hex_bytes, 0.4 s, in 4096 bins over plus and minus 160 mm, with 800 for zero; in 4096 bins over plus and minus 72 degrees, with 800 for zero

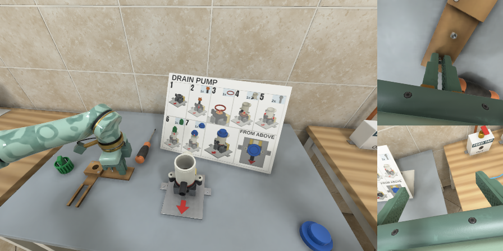R 461 98 180, 18 64 75, 98 -3 -21, 110. L -226 462 335, -1 100 0, -7 0 100, 8. Base. Head 8 39. Camera 487, 0 63 78, 100 0 0

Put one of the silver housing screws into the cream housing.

80080080080080080000078D7D36A080180180EFFF800800800800800
